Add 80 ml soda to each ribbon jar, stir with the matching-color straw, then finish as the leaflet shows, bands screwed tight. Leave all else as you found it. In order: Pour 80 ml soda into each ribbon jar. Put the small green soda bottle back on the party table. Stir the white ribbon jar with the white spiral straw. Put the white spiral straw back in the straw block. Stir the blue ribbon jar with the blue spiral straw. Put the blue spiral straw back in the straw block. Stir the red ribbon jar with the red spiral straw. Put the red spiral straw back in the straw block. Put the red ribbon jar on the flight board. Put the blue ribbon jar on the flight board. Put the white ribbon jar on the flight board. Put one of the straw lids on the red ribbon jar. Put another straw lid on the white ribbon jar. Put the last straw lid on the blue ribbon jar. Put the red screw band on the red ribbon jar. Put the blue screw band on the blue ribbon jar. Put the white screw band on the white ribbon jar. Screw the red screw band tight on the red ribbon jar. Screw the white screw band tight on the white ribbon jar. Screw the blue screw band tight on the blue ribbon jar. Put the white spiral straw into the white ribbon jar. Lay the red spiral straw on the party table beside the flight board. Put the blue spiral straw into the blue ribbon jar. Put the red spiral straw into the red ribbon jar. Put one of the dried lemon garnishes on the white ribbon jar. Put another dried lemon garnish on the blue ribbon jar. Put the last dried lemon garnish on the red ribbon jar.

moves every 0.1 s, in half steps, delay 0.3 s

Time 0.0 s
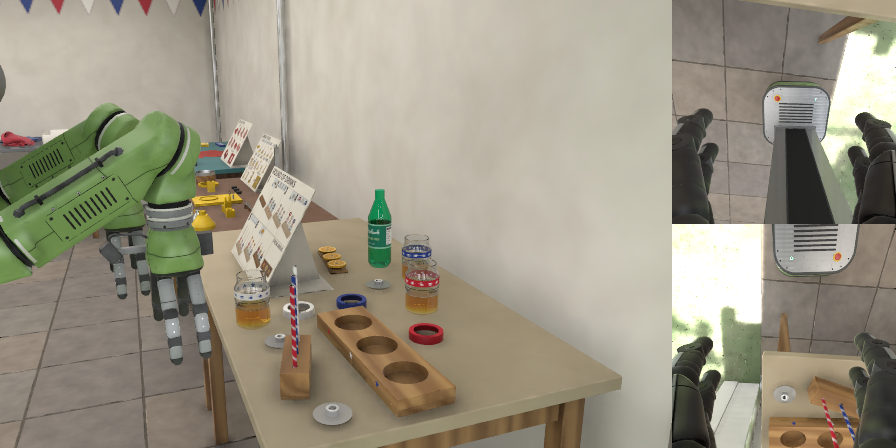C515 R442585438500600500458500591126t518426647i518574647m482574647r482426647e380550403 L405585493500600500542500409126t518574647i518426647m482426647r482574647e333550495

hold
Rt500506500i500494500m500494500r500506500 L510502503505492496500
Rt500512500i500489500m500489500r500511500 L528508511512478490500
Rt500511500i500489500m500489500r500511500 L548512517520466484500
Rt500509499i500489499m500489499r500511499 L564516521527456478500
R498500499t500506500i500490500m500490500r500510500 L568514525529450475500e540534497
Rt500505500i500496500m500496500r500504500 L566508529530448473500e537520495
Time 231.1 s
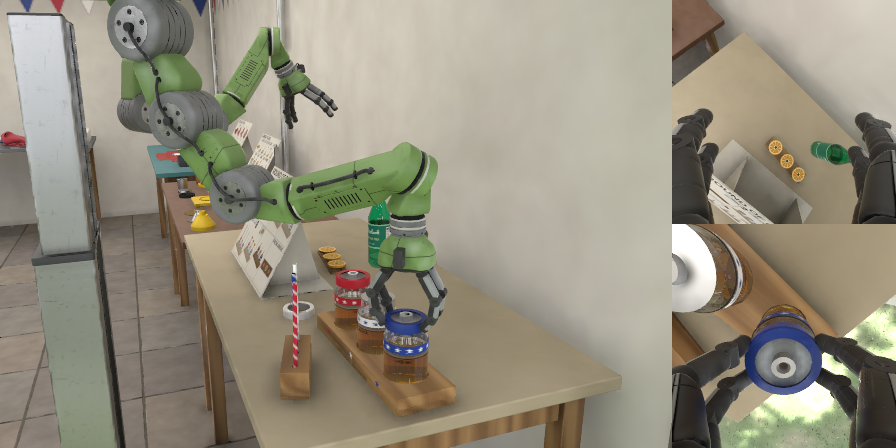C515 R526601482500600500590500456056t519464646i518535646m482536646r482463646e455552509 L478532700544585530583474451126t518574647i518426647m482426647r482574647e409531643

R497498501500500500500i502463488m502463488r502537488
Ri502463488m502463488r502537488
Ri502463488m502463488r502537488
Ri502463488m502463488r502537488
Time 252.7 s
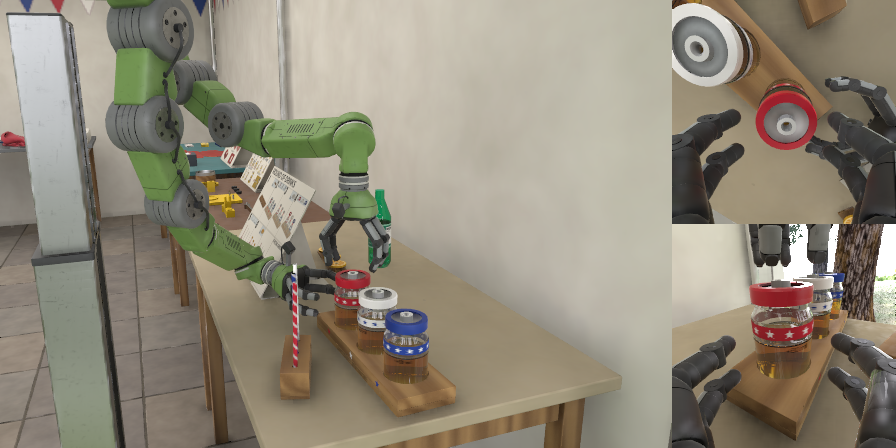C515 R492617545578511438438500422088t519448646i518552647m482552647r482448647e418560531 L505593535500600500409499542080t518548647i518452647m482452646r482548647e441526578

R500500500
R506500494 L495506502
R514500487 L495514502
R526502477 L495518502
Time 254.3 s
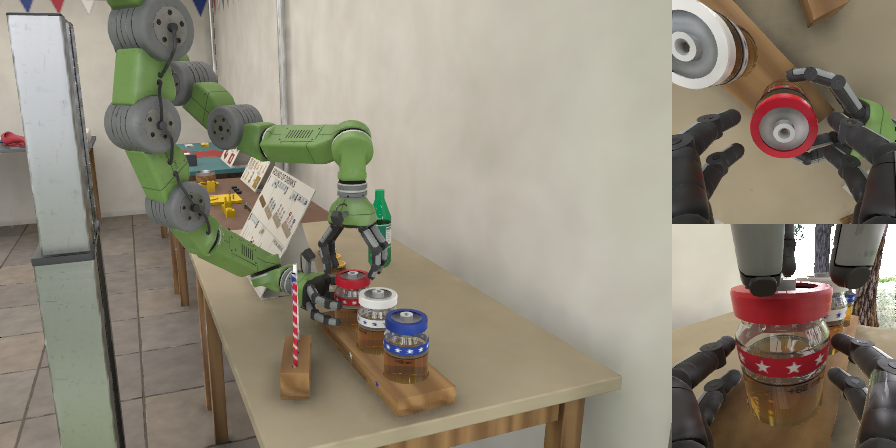C515 R504618536578510438438500421088t519448646i518552647m482552647r482448647e419561529 L505597536500600500409500542080t518548647i518452647m482452646r482548647e440528579

Rt500497500i500495500m500495500r500505500 L497516501t500495500i500505500m500505500r500495500
Rt500495500i500495500m500495500r500505500 L497508501i500505500m500505500r500495500
Ri500495500m500495500r500505500 Lt500496500i500505500m500505500r500495500
Ri500495500m500495500r500505500 Lt500495500i500505500m500505500r500495500
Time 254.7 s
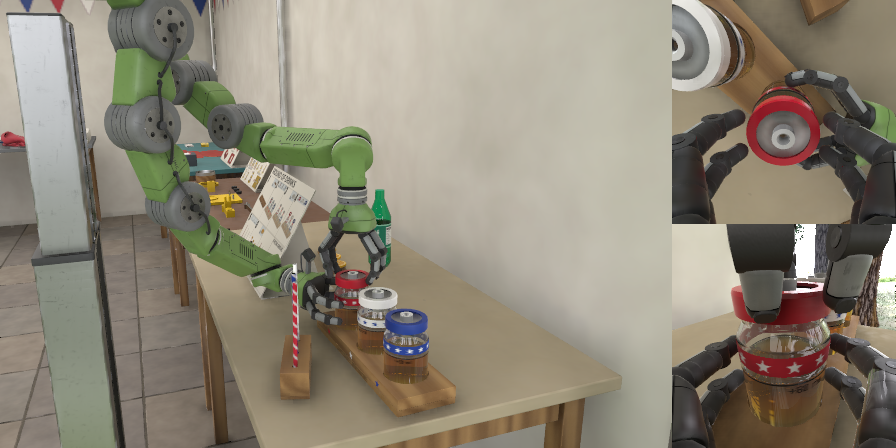C515 R504618537578510439438500421076t519455646i518547647m482547647r482453647e419561529 L505600536500600500409500542071t518543646i518456647m482457646r482543647e441527578

Rt500504500 Lt500495500i500505500m500505500r500495500
Rt500513499i500484498m500484498r500517498 Lt500499500i500501500m500501500r500499500
Rt500523497i500470494m500470494r500531494 Lt500491499i500515498m500515498r500486498
Rt500527496i500461490m500461490r500540490 Lt500481496i500529493m500529493r500472493
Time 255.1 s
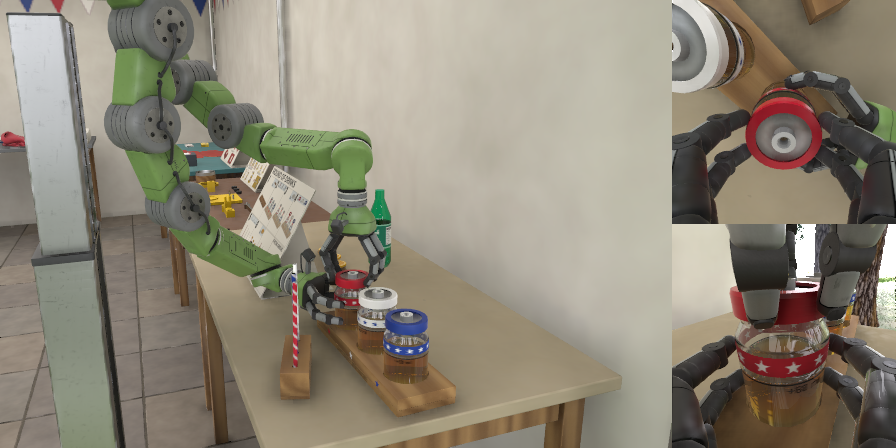C515 R504618536578510438438500421078t519450647i518544647m482543647r482455647e419561529 L505601536500600500409500542061t518538647i518461647m482461646r482539647e441527578

Lt500473492i500539487m500539487r500462487
L496498503500506500500i500537488m500537488
L496500503500528500500r500463488
L497502501501554498500
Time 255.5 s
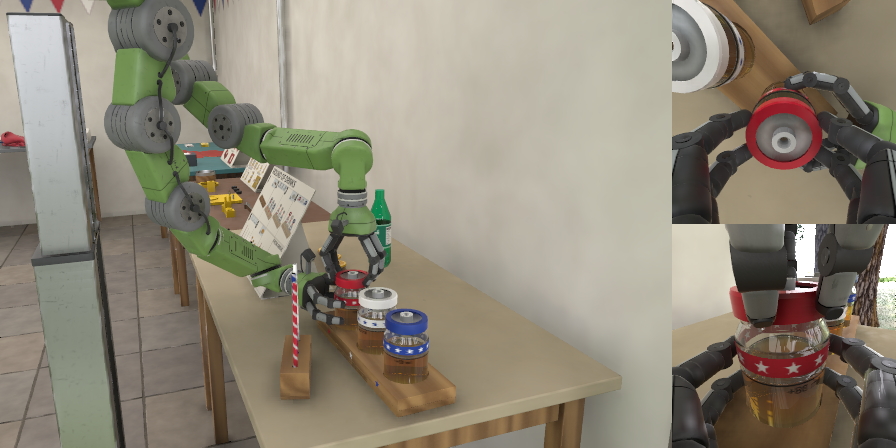C515 R504618536578510439438500421070t519456646i518542646m482542646r482457646e419561529 L505601536500600500409500542057t519536647i518463647m482463646r482537646e441527578

L497504501501578498500
L496504503500594500500t499475493
L496504503500600500500
L497502501500602500500
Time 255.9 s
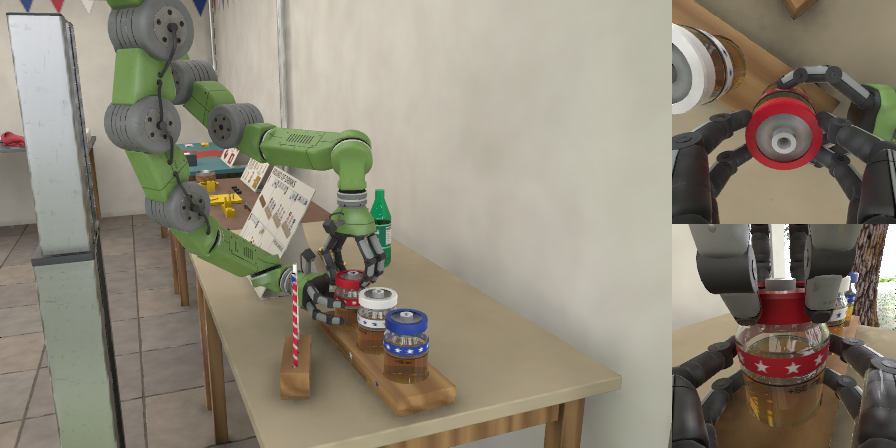C515 R504618536578510439438500421070t519456646i518542646m482542646r482457646e419561529 L505602536500600500425500566056t519536646i518464646m482464646r482536646e441527578

L497502501500604500500
L496502503500602500500
L496502503501602498500
L497502501501602498500
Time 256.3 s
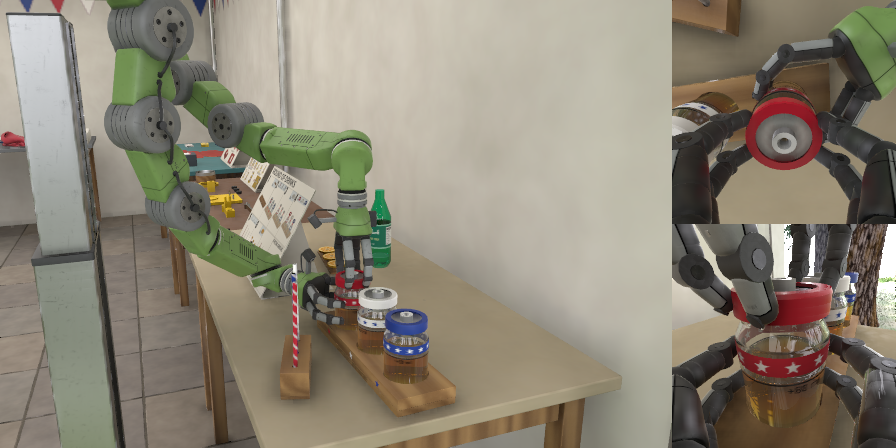C515 R504618536578510438438500421070t519456646i518542646m482542646r482457646e419561529 L505602536500600500489500599056t519536646i518464646m482464646r482536646e441527578

L497504501500602500500
L496502503500602500500
L496502503501602498500
L496502500501602498500
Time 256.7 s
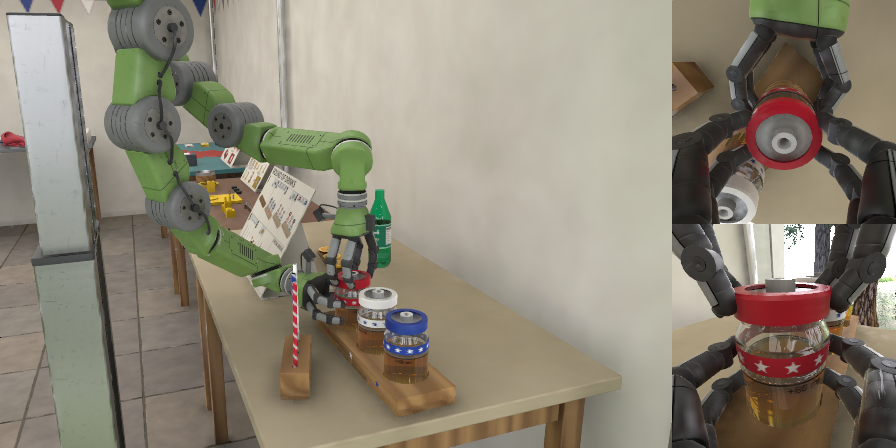C515 R504618536578510438438500421070t519456646i518542646m482542646r482457646e419561529 L505602536500600500561500579056t519536646i518464646m482464646r482536646e441527578

L496502500500602500500
L496502503500602500500
L496504503498604499500
L495502502499602497500
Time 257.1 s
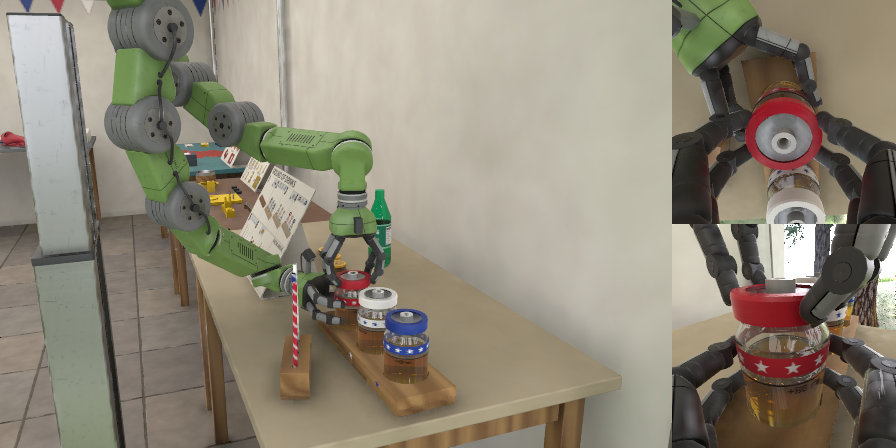C515 R504618536578510438438500421070t519456646i518542646m482542646r482457646e419561529 L505602536500600500599500515056t519536646i518464646m482464646r482536646e441526578

L495502502501602498500
L497504501500602500500
L497504501500602500500
L496504503498600499500
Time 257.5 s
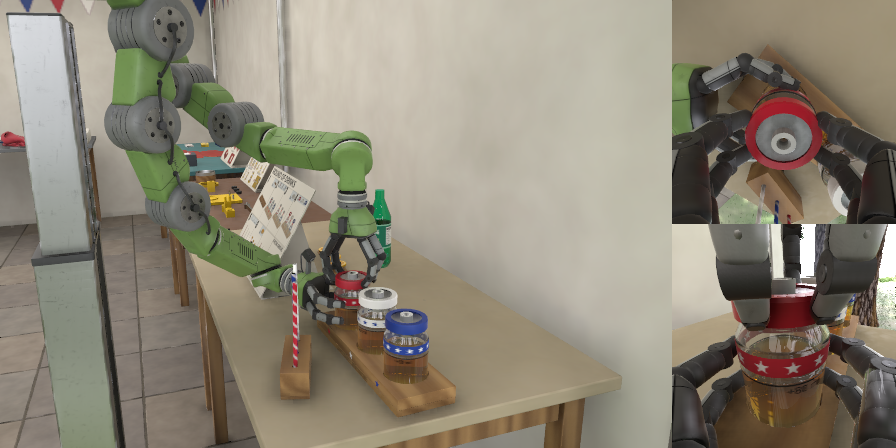C515 R504618536578510438438500421070t519456646i518542646m482542646r482457646e419561529 L505602536500600500582500442056t519536646i518464646m482464646r482536646e441527578

L496504503498586499500
L496504503500572500500
L496504503500556500500
L496502503498542499500
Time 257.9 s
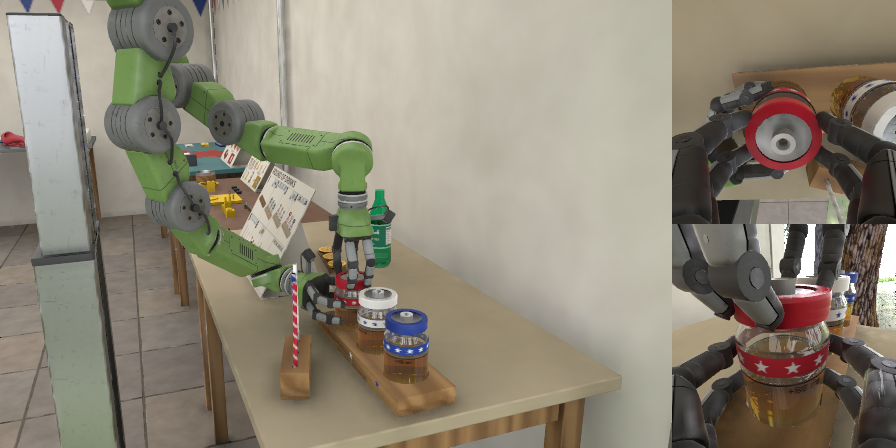C515 R504618536578510438438500421070t519456646i518542646m482542646r482457646e419561529 L505602536500600500521500402056t519536646i518463646m482463646r482536646e441525578

L496502503498538499500
L496504503500538500500
L496504503500536500500
L496504503500536500500
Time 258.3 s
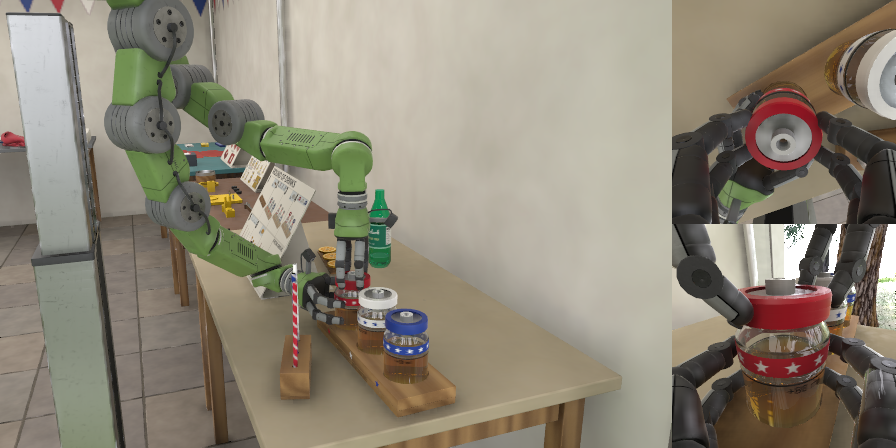C515 R504618536578510438438500421070t519456646i518542646m482542646r482457646e419561530 L505602536500600500482500402056t519536646i518464646m482463646r482536646e441525578

L496504503500536500500
L496504503500538500500
L496504503500538500500
L496504503500538500500
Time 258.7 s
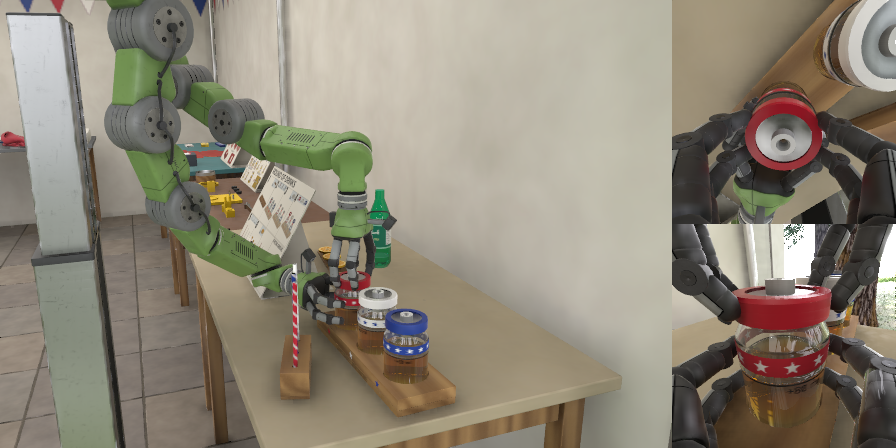C515 R504618536578510438438500422070t519456646i518542646m482541646r482457646e419561530 L505602536500600500456500410056t519536646i518464646m482464646r482536646e441525578

L496504503500540500500
L495504502500540500500
L495504502500532500500
Ri500465492m500465492r500541489 L496504500500524500500
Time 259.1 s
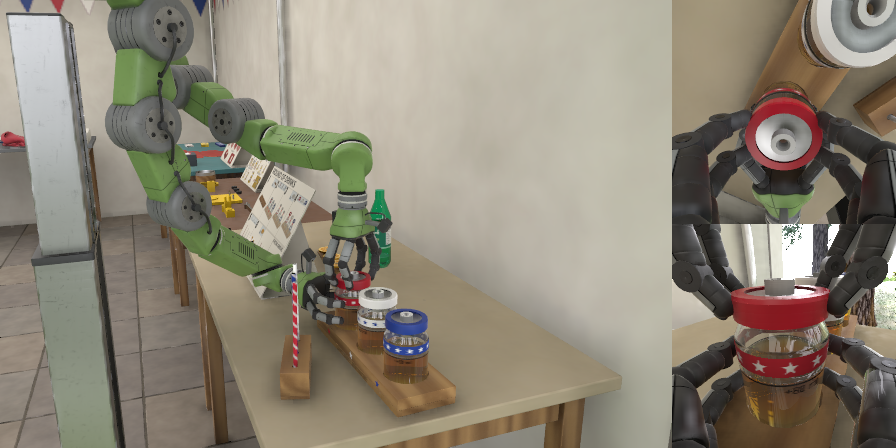C515 R504618536577510437437500422070t519456647i518541646m482541646r482457647e419561530 L505602536500600500434500425056t519535646i518463646m482464646r482536646e442524578

R497498501500500500500 L497498501500498500500
hold
hold
hold
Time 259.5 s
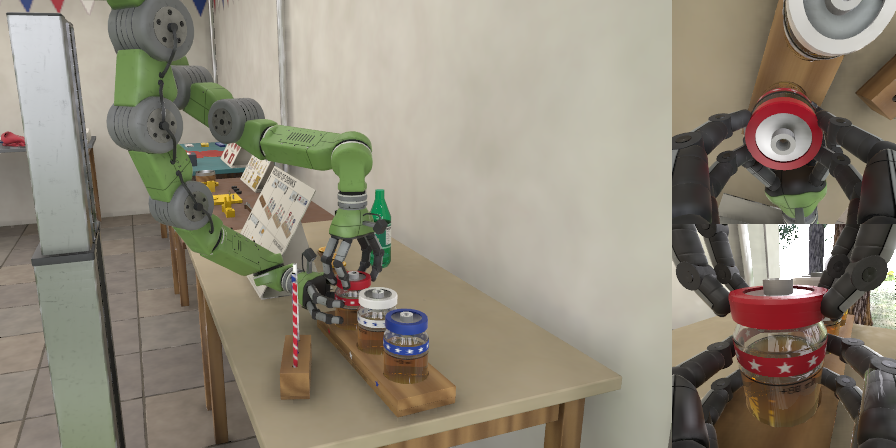C515 R504618536576510435435500424069t519455647i518540645m482540645r482456647e420561531 L505602536500600500424500435056t519535646i518463646m482464646r482536646e441524578

hold
L496498503500522500500
L496498503500536500500
L496498503500528500500
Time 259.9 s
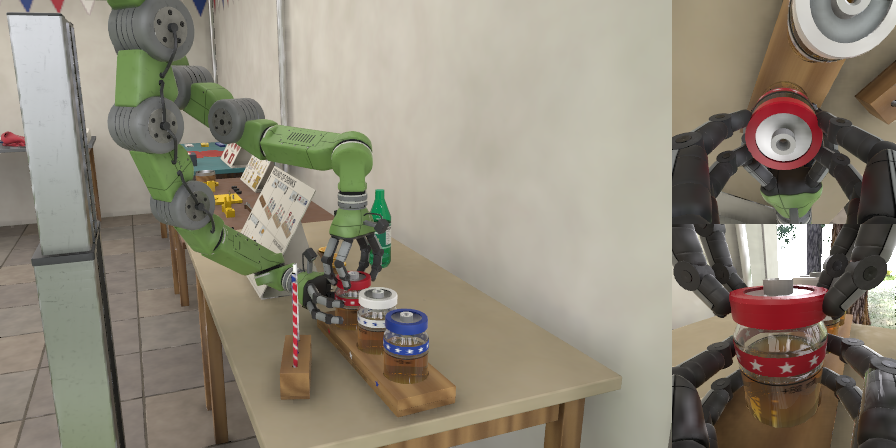C515 R504618536575510435435500424069t519455647i518540646m482540646r482456647e420561532 L505602536500600500427500432056t519535646i518463646m482464646r482536646e441524578

hold
Li501537487m501536488r501463488
Li501537487m501536488r501463488
L497498501500512500500i501537487m501536488r501463488
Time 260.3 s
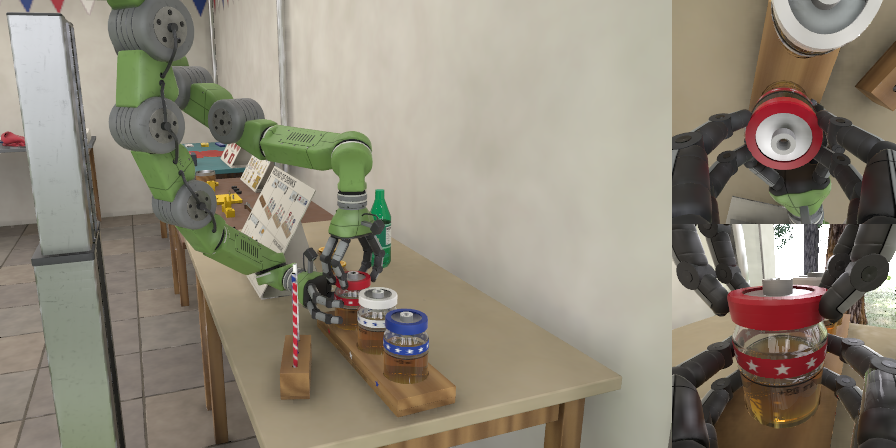C515 R504618536574510433433500426069t519455647i518540645m482540645r482456647e421561532 L505602536500600500418500443056t520535646i518463646m482464646r482537646e441525578

L497498501500528500500i501537487m501536488r501463488
L497498501501540498500i501537487m501536488r501463488
L497498501501532498500i501537487m501536488r501463488
L497498501500520500500i501537487m501536488r501463488
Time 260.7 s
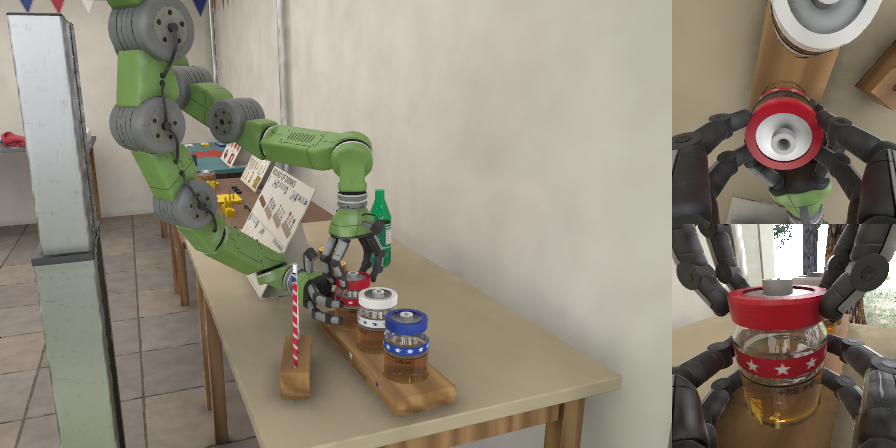C515 R504618536573510433433500426069t519455647i518540645m482540645r482456647e421561533 L505602536500600500417500444056t520535646i518463646m482464646r482537646e441524578

Li502538487m502536488r502463488
Li502538488m502535489r502463489
Rt500520497i500474496m500475496r500532494 L497498501498510499500t499482496i501529493m501527493r501471493
Rt500507500i500491500m500491500r500511500 L497498501498496499500t499494499i500510499m500510499r500490499
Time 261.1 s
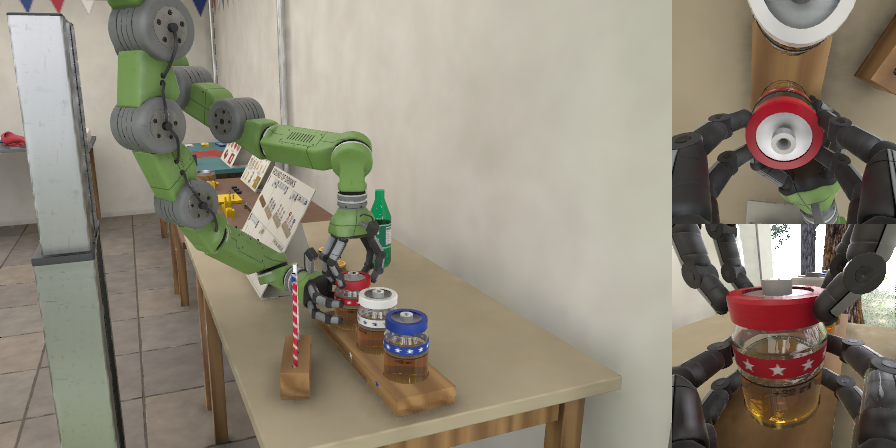C515 R504618536573510432432500427069t519455647i518540645m482539645r482455647e422561533 L505602536500600501411500455056t520535646i518463646m482465646r482537646e441524578

Rt500499500i500500501m500500501r500499500 L497500501500484500500t500501500i500499500m500499500r500501500
Rt500499500i500501500m500501500r500499500 L497500501500490500500t499501500i500499500m500499500r500501500
Rt500498500i500501500m500501500r500498500 L497498501t500501500i500498500m500498500r500501500
Rt500498500i500501500m500501500r500498500 L497486501t500502500i500498500m500499500r500502500
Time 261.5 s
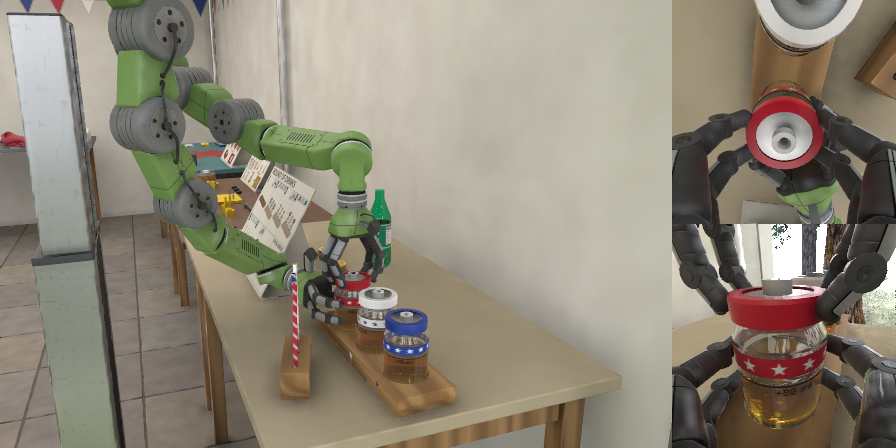C515 R504618536573510433433500426071t519454647i518541646m482540646r482455647e422561533 L505602536500600500414500449058t521536646i518463647m482464646r482538646e441525578

Rt500494500i500506500m500506500r500494500 L497474501t500506500i500495500m500495500r500505500
R488498510t500496499i500509500m500510500 L496468503t499506500i500495500m500494500r500506500
R476496519t500498499i500509500m500510500r500498499 L496472503t498504500i500497500r500504500
R462494529t500501500i500504500m500505500 L496482503m500497500
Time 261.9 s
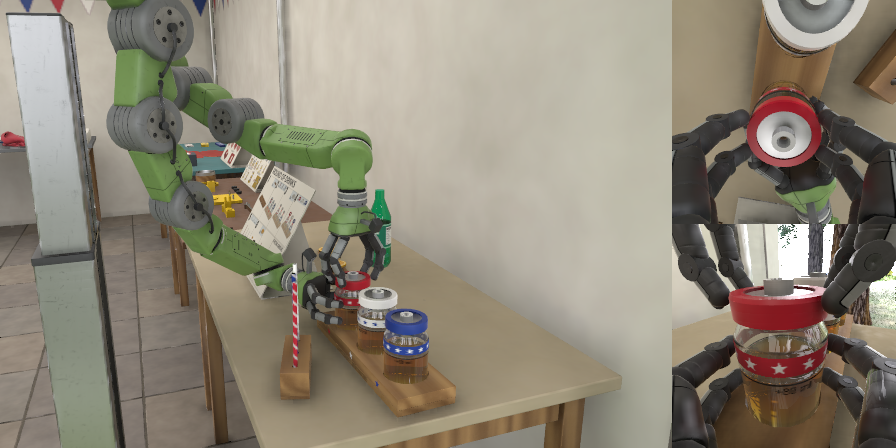C515 R504618536576510436435500424076t519452647i518544646m482543646r482452647e420561531 L505600536500600500415500447063t521539646i518460647m482461646r482540646e441524578

R454492535
R457494534m500499501
R466494529
R475496521
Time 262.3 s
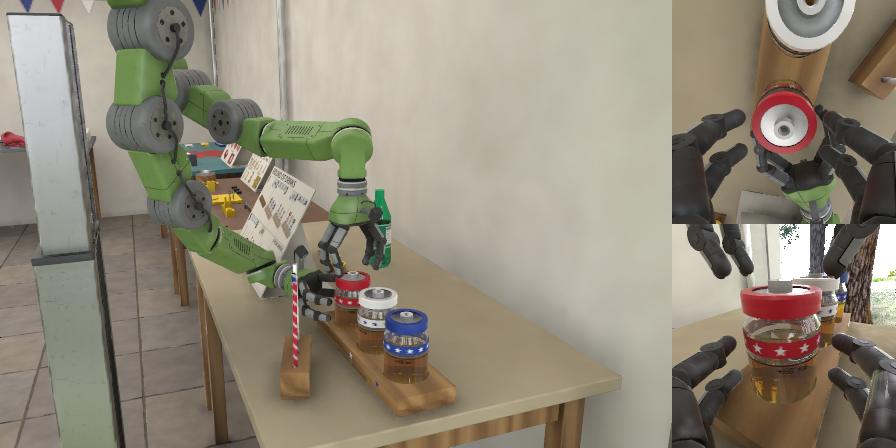C515 R498617541576510436436500423087t519449646i518552646m482552646r482449647e419561531 L505596536500600500415500448071t519544646i518456647m482456646r482544646e440525579

R484496512
R493498505
R496498503
hold
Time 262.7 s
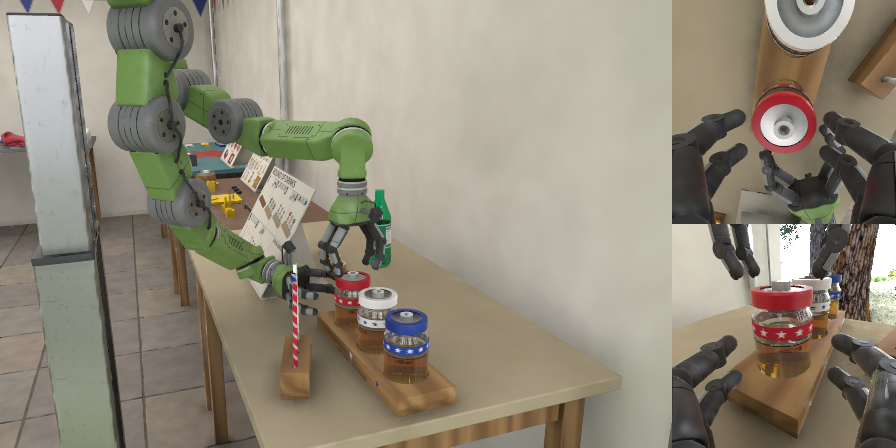C515 R492616546576510436436500423087t519449647i518552646m482551647r482449647e419560533 L505596536500600500415500448071t519544646i518456647m482456646r482544646e441525578

hold
Rt499499500m500501500r500499500 L498488526500492496500
L496476554499486493500
L491466581498482492500
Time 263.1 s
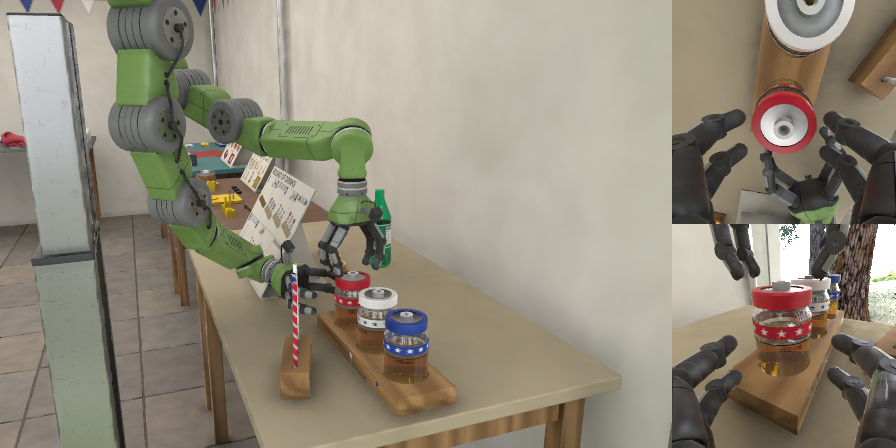C515 R491616547576510436436500423087t519449647i518552646m482551647r482449647e419560533 L505596536500600500415500448071t519544646i518456647m482456646r482544646e441525578

Rt500499500r500499500 L488458598496476491500
L488456607496474491500
R496496503500498500500 L491456606497474489500
R500474509500488500500 L494456605498474490500
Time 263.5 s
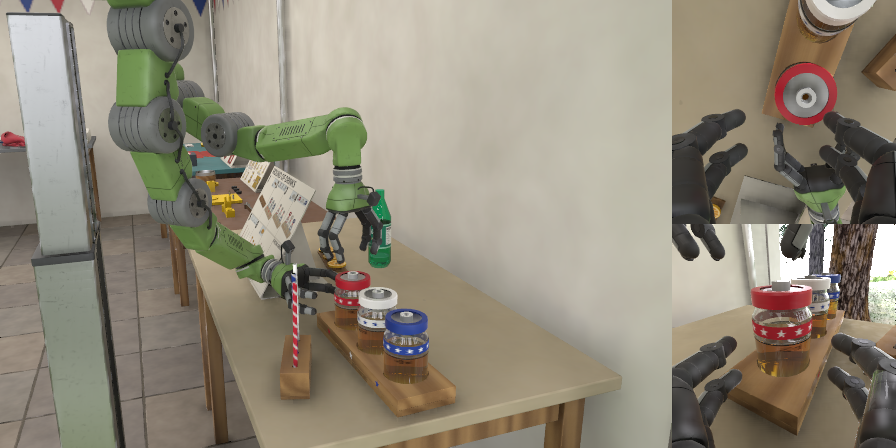C515 R491616547576510436436500423087t518449647i518552646m482552647r482449647e419560533 L504590548506600499421504438071t519544646i518456647m482456646r482544646e435533586

R500446516500474500500 L493456603498474490500
R503420524500462500500 L491456602498474490500
R502402530499452497500 L490456604498474490500
R503394533499448497500 L492454604498474490500
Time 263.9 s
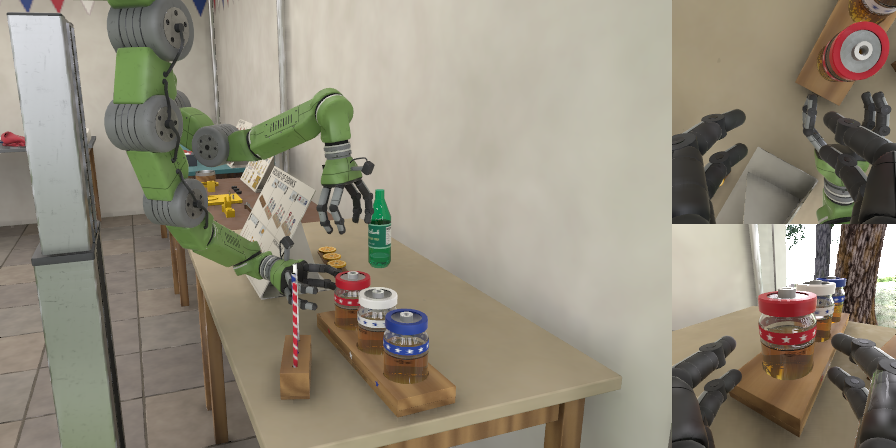C515 R492612549580511441441500420088t518448647i518552646m482552647r482448647e418560530 L503580571515599497435507424071t519544646i518456647m482456646r482544646e426540599

R504392534499448497500e479484441 L494456605496472491500e477490540
R506392535499448497500e484488458 L494456605496474491500e476484537
R504396534499448497500e479488455 L493456607498474490500e478484533
R503406529501452498500e475490457 L491456606498474490500e479486532
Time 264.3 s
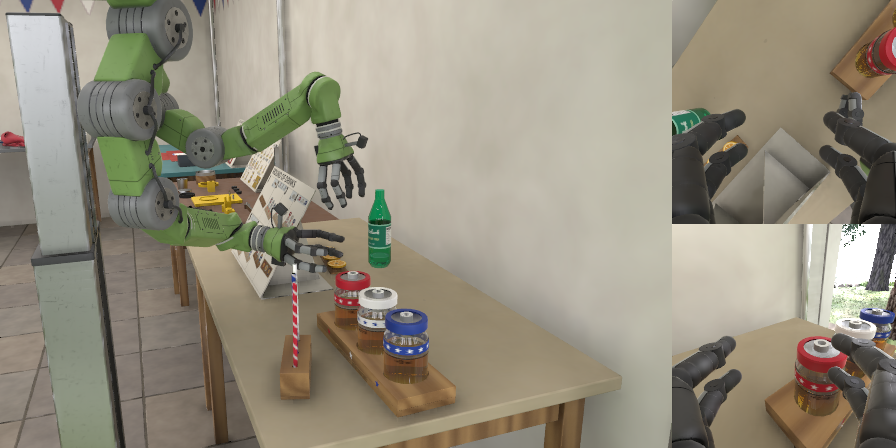C515 R493592556595511472471500404088t518448647i518552646m482552647r482448647e409555510 L502571593524597497452509413071t519544646i518456647m482456646r482544646e420543609

R502420522501458498500 L490456604497474489500
R500444513501468498500 L491456602497474489500
R499466511501482498500 L491456602498474490500
R499482506499492497500 L493456603498474490500
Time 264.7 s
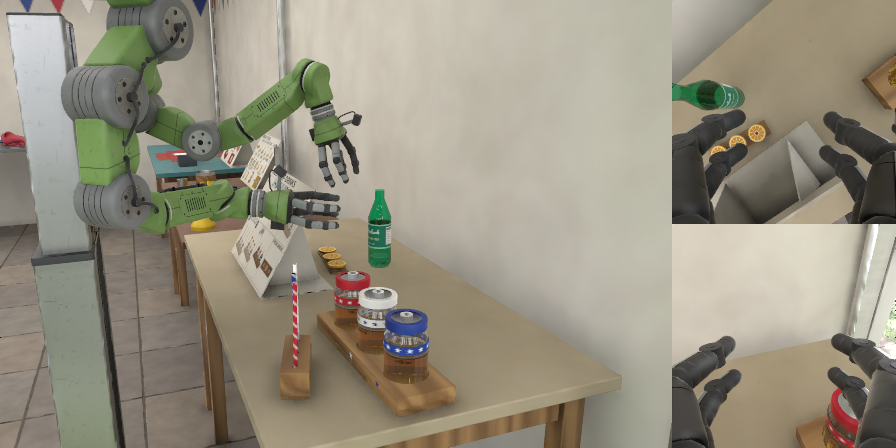C515 R495571564599511504504500400088t518448647i518552646m482552647r482448647e401551494 L501561616531595499470509405071t519544646i518456647m482456646r482544646e415539616

L494456604497474489500
L494454604497474489500
Re499490502 L491456602497474489500e506494519
L492456600498472487500
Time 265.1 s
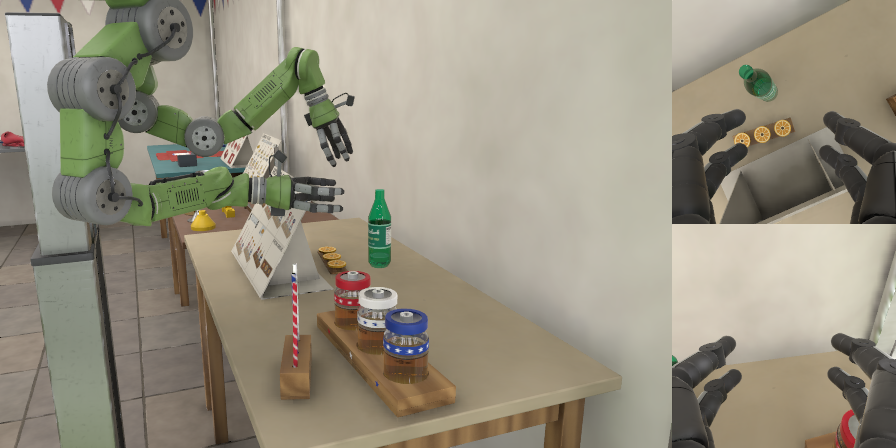C515 R495565566598510516516499401088t518448647i518552646m482552647r482448647e395547490 L500552639539592503490508401071t519544646i518456647m482456646r482544646e414538623

L492454600497474489500
L492456600498474490500
L491456597498476490500
L491462584498478490500
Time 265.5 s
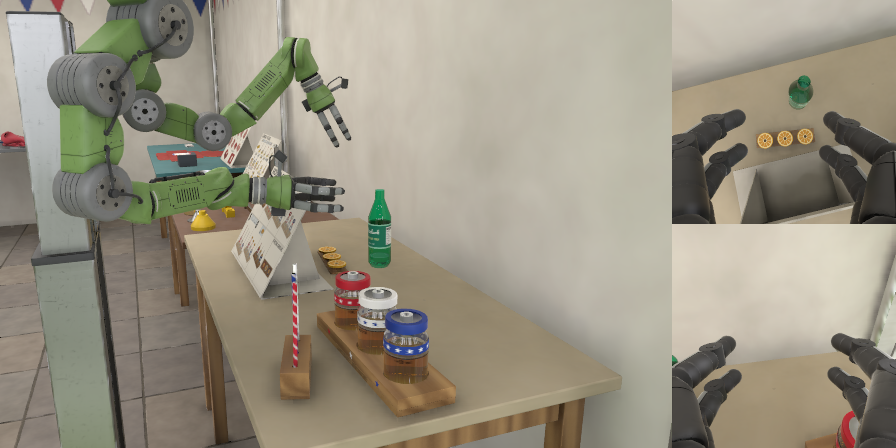C515 R495565566598510516516499401088t518448647i518552646m482552647r482448647e395546490 L499542661545589509510504401071t519544646i518456647m482456646r482544646e415535631

L493468569498482492500
L496478546498488495500
L496486525500492496500
L497494510
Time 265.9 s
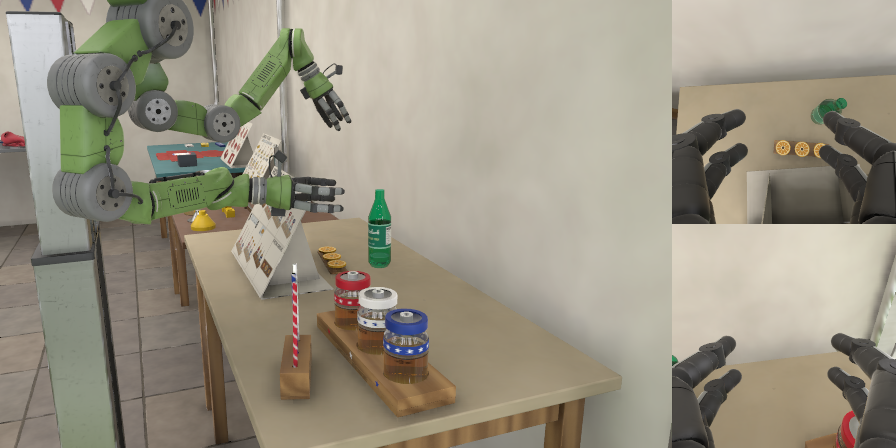C515 R495565566598510516516499401088t518448647i518552646m482552647r482448647e395546490 L498534681549586514527501404071t519544646i518456647m482456646r482544646e418531640

hold
hold
hold
L498498499
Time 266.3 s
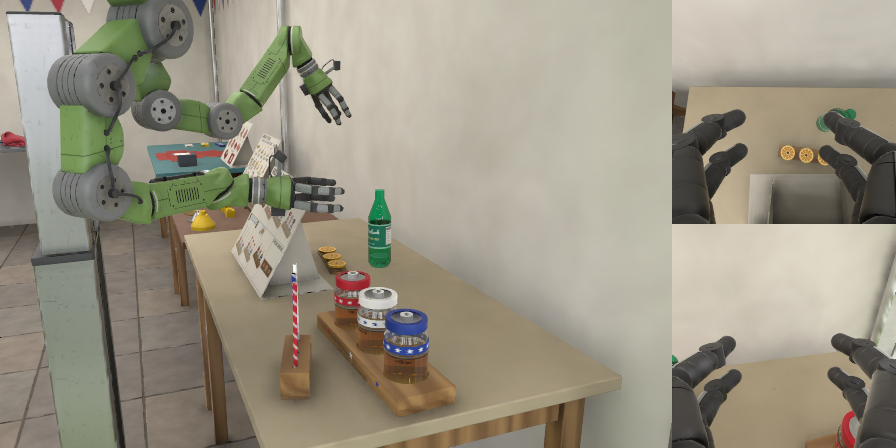C515 R495565566598510516516499401088t518448647i518552646m482552647r482448647e395546490 L498531687551585516532499405071t519544646i518456647m482456646r482544646e419529644

hold
L497498496
hold
hold
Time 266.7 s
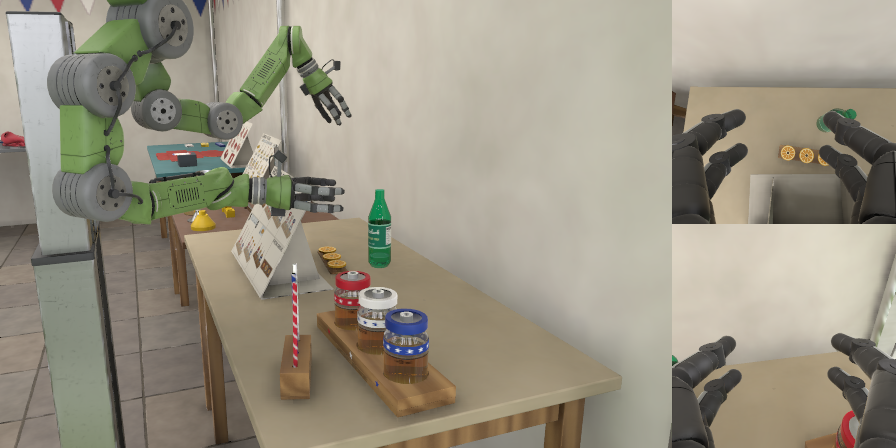C515 R495565566598510516516499401088t518448647i518552646m482552647r482448647e395546490 L498531687551585516532499405071t519544646i518456647m482456646r482544646e419530644

hold
B500499500
B498495500
B496489500
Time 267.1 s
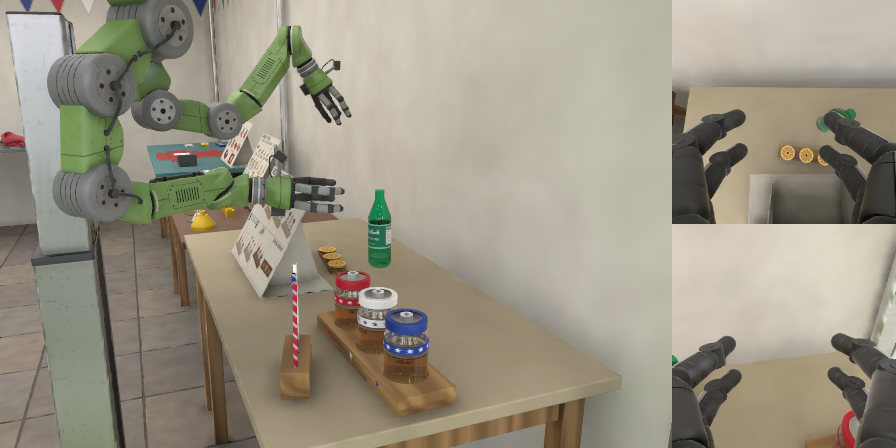C515 R495565566598510516516499401088t518448647i518552646m482552647r482448647e395546490 L498531686551585516532499405071t519544646i518456647m482456646r482544646e419530643

B494483500
B493478500
B491473500
B489467500
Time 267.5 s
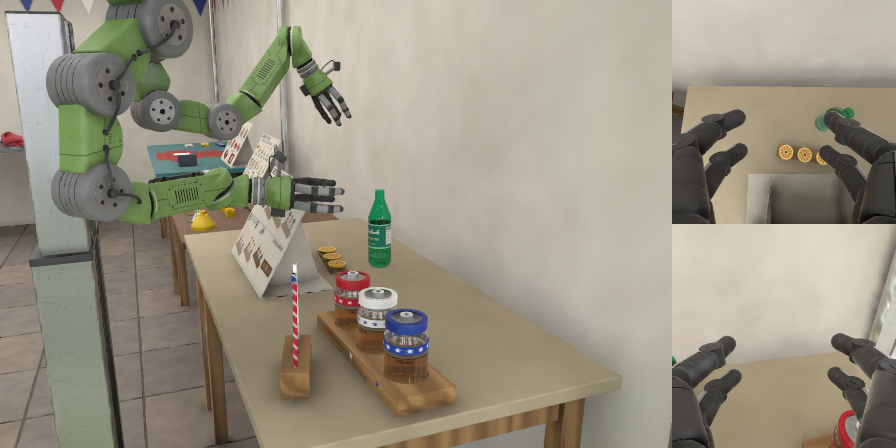C515 R495565564598510516516499401088t518448647i518552646m482552647r482448647e395546488 L498532684551585516532499405071t519544646i518456647m482456646r482544646e419530641

B487462500
B485458501
B484454501
B483450500
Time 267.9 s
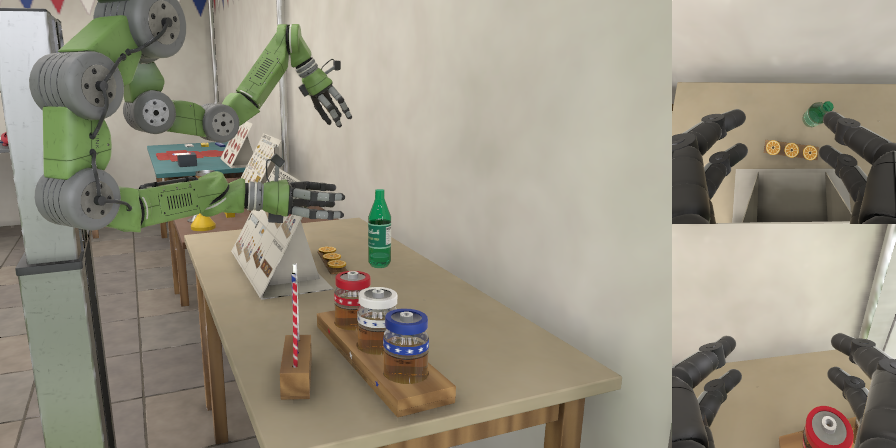C515 R495565549598510516516499401088t518448647i518552646m482552647r482448647e395546475 L498531670551585516532499405071t519544646i518456647m482456646r482544646e419530629

B481447500
B480444500
B479440500
B478437500
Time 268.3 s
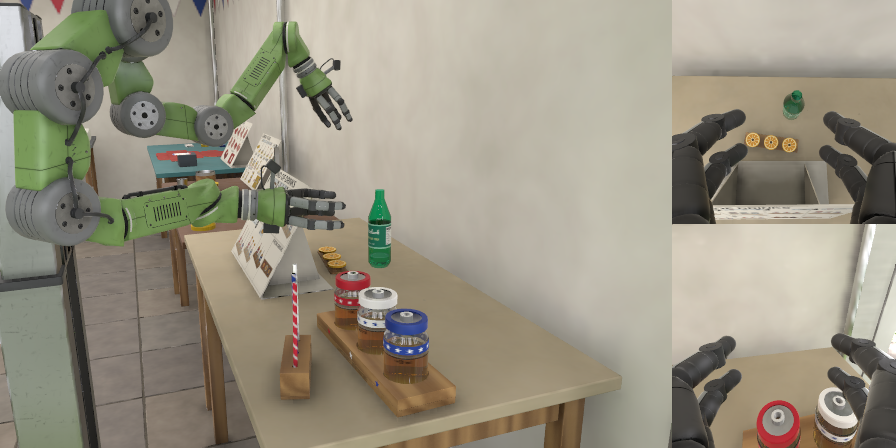C515 R495565528598510516516499401088t518448647i518552646m482552647r482448647e395546454 L498531648551585516532499405071t519544646i518456647m482456646r482544646e419530608

B478436501
B478435501
B477433500
B476433500
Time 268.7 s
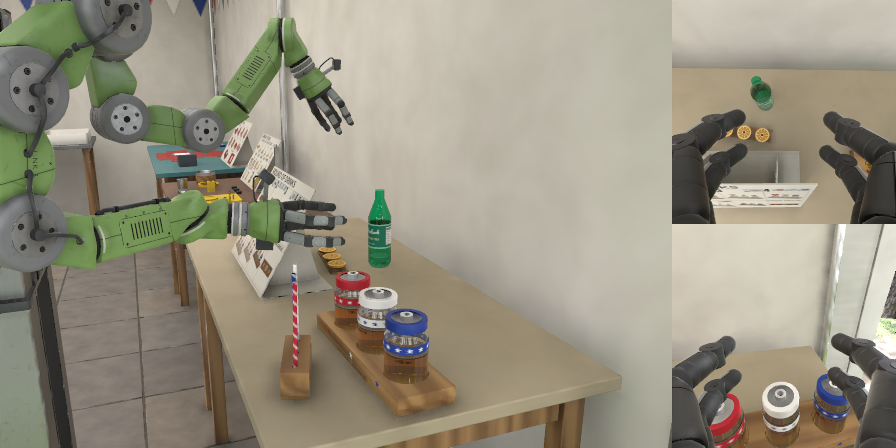C515 R495565500598510516516499401088t518448647i518552646m482552647r482448647e395546427 L498531620551585516532499405071t519544646i518456647m482456646r482544646e419530580

B476433500
B477433500
B478434500
B478436501
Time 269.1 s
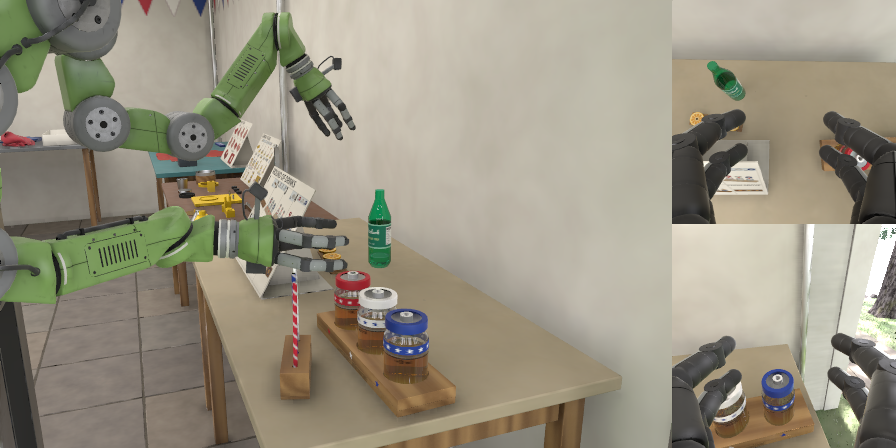C515 R495565469598510516517499401088t518448647i518552646m482552647r482448647e396546396 L498531589551585517532499405071t519544646i518456647m482456646r482544646e419530550

B478438501
B479439500
B480443500
B481446500
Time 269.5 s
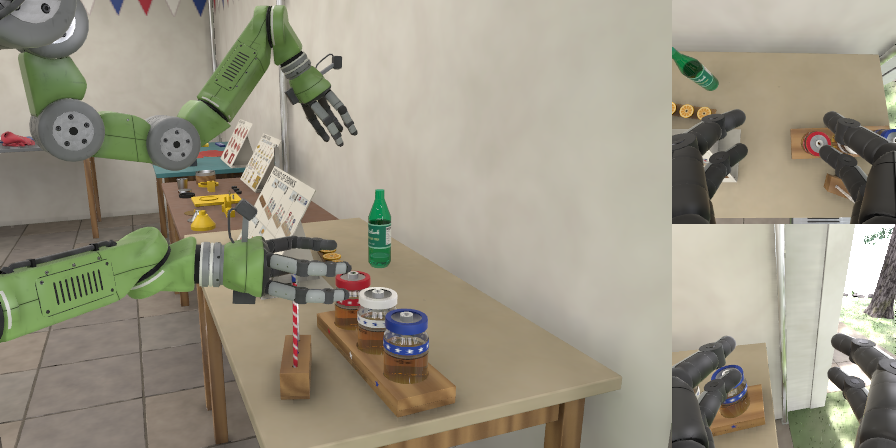C515 R496565439598510517517500401088t518448647i518552646m482552647r482448647e396546366 L498531559551585517532500405071t519544646i518456647m482456646r482544646e419530520

B483449500
B484454500
B485458501
B487463501
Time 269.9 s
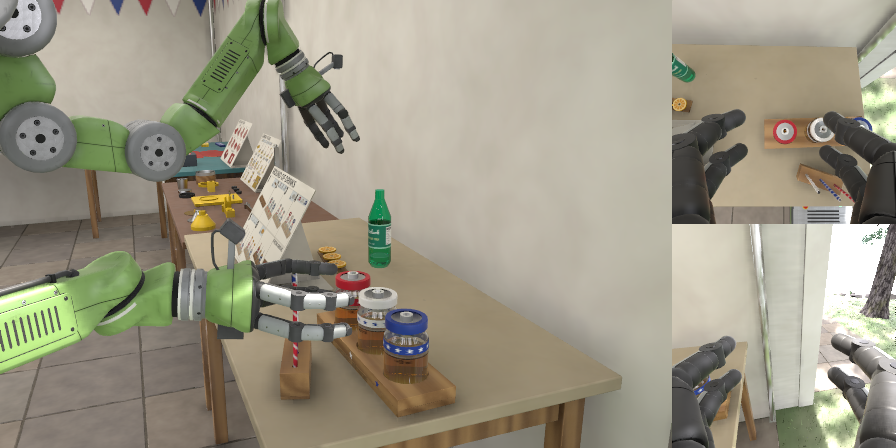C515 R496565412598510517517500401088t518448647i518552646m482552647r482448647e396546339 L498531533551585517532500405071t519544646i518456647m482456646r482544646e420530493

B489467500
B490472500
B492478500
B494484500
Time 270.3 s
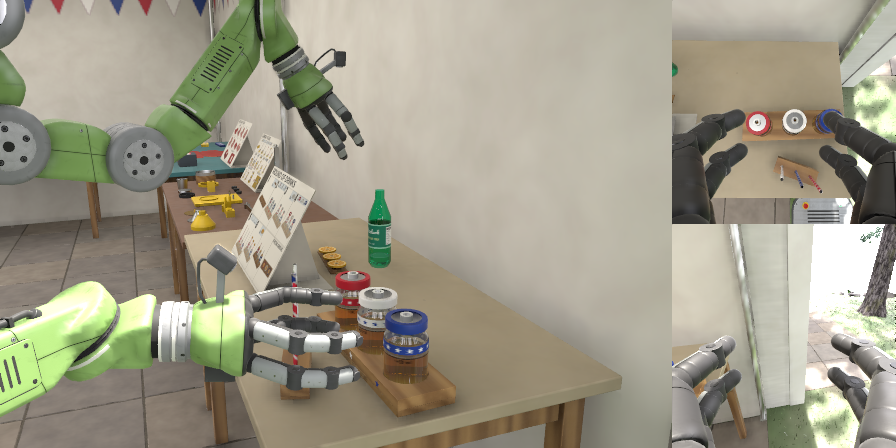C515 R497566390598510517517501401088t518448647i518552646m482552647r482448647e398547320 L499530510550585518532501405071t519544646i518456647m482456646r482544646e419530474

R495498504500500500500 B496489500
B498494500
hold
hold
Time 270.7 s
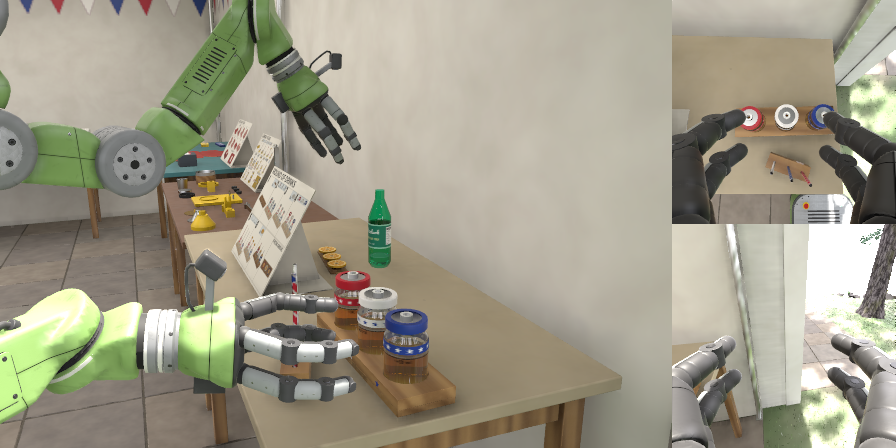C515 R496565385598510517517499401088t518448647i518552646m482552647r482448647e400547310 L497531506551585517532499405071t519544646i518456647m482456646r482544646e419530465

hold
hold
hold
hold
